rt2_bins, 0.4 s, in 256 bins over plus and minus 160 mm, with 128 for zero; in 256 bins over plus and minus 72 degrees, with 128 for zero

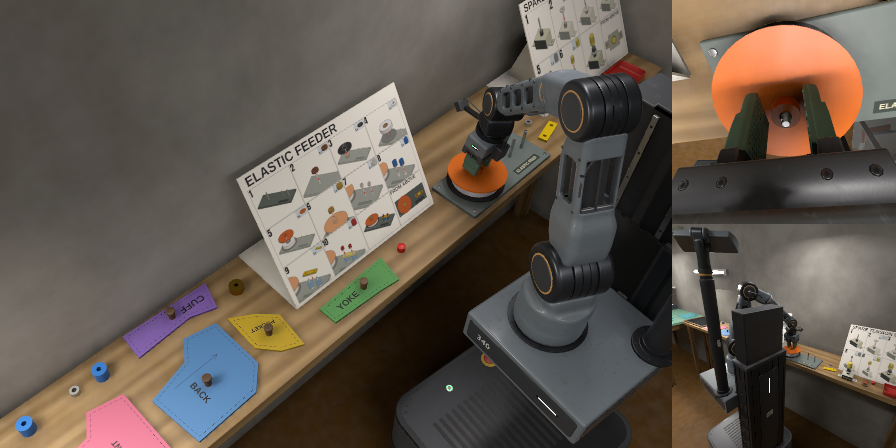R -71 -359 877, 3 -16 -99, -99 -14 0, 34. Base. Camera 826 333 1906, -39 -53 -75, -81 58 0

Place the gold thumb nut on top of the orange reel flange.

0 160 129 162 128 128 125 128 128 128 128
